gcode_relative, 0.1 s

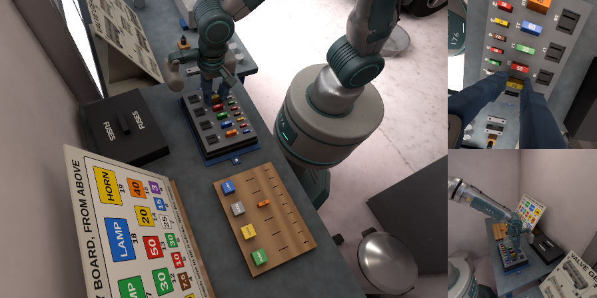R 473 2 927, 1 0 -100, 99 14 1, 28. Camera 602 475 1524, -19 -45 -88, -96 26 7

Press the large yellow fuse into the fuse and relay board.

G91 G1 X0.2 Y0.0 Z-3.1 A0.0 B0.0 C0.0 S16.8
